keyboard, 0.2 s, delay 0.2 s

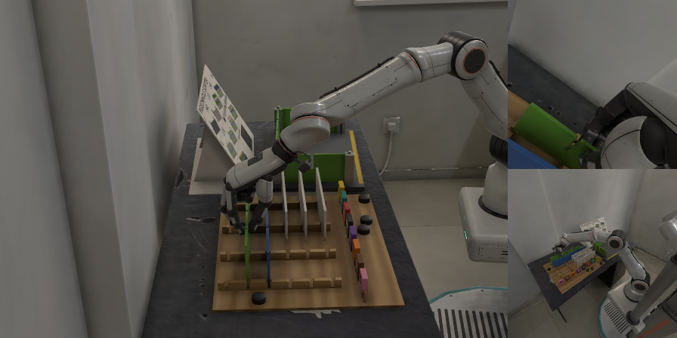R -44 836 1433, -7 100 0, -100 -7 0, 1, tips 21 55 176, 34 77 178, 9 77 178, -14 57 91, -30 56 82. Base. Camera 941, -1 43 90, 100 3 0

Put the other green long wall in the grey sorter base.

> r30 w1 x1 index 0 -1 0 ring 0 0 -2 little 0 0 -1
